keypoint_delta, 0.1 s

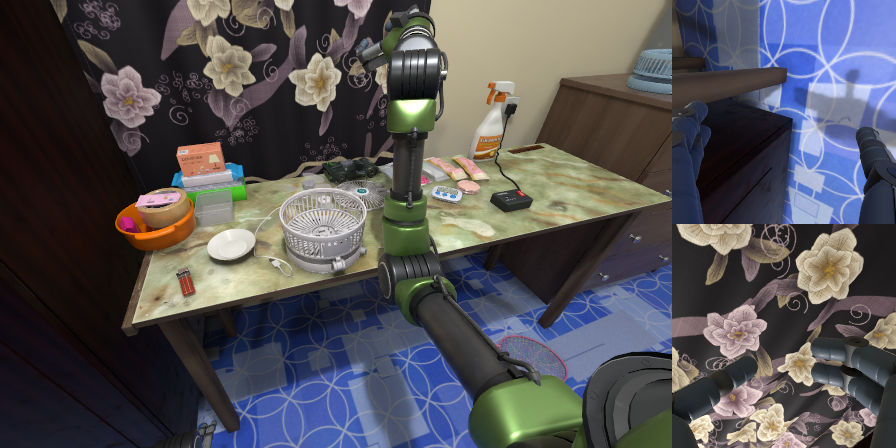R 84 54 717, -38 4 92, -72 61 -33, 42, tips 0 -30 130, 12 29 131, -12 29 131. L -317 915 213, -14 87 48, 23 50 -83, 126, tips 0 75 145, 12 -74 147, -12 -74 147. Camera 1182, 0 61 80, 100 0 0

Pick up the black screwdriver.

R516549505538589500536590482t500499500i500501500m500501500 L500500500
